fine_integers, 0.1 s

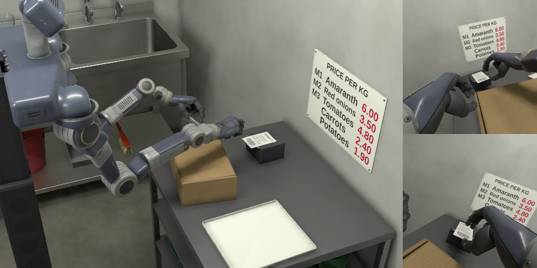R 682 31 147, 53 36 -77, 82 3 58, 32, tips 15 24 124, 24 70 125, 6 70 125, -10 41 66, -22 40 59. L 579 140 157, 32 -48 -82, -93 1 -37, 14, tips 15 -32 125, 23 -62 125, 6 -61 125, -10 -40 66, -21 -39 59. Base. Camera -73 -1483 1247, 32 77 -55, 92 -38 0
68206,3068,14697,18308,21186,9766,3161,1480,2365,12408,2363,7011,12538,594,7042,12505,-959,4066,6551,-2169,3955,5922,57948,13994,15741,19474,-21720,9070,1427,1509,-3220,12457,2347,-6170,12535,621,-6124,12522,-974,-4021,6606,-2089,-3942,5921,0,0,0

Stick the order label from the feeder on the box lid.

69866,3210,12821,18308,21185,9767,3170,1501,2401,12410,2359,6978,12535,591,6988,12501,-962,4073,6474,-2155,3956,5929,57946,13977,15747,19472,-21716,9072,1448,1521,-3202,12464,2346,-6186,12534,620,-6134,12519,-978,-4024,6622,-2140,-3965,5908,10,-19,-1
